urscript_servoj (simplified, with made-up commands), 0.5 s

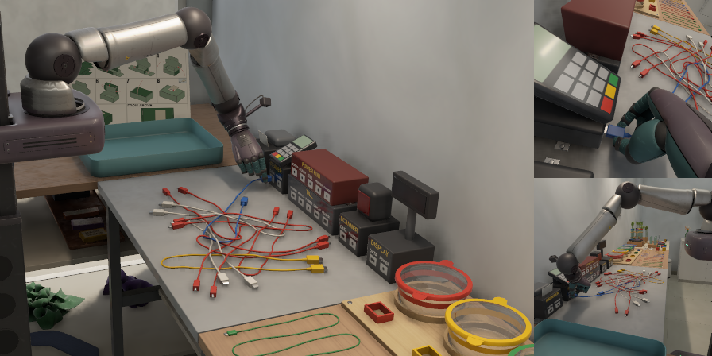R joints -14 84 29 58 105 -74 -5, 636 156 32, 37 -3 -93, -19 -98 -5, 3, tips 13 34 123, 16 59 126, 6 45 63, -10 43 56, -22 42 51. Torso joints 810. Base. Camera -226 -1654 799, 41 84 -36, 91 -42 4
servoj([-0.2469, 1.4591, 0.4991, 1.0189, 1.8303, -1.2834, -0.0919])
rq_move(247)
set_thumb([0.013, 0.034, 0.123])
set_index([0.016, 0.059, 0.126])
set_middle([0.006, 0.045, 0.063])
set_ring([-0.010, 0.043, 0.056])
set_little([-0.022, 0.042, 0.051])
set_torso([0.810])
set_base([0.000, 0.000, 0.0000])

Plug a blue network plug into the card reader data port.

servoj([-0.2668, 1.4815, 0.4881, 0.9716, 1.8234, -1.2929, -0.0534])
rq_move(255)
set_thumb([0.024, 0.067, 0.107])
set_index([0.024, 0.023, 0.107])
set_ring([-0.011, 0.043, 0.056])
set_base([0.000, 0.000, -0.0002])
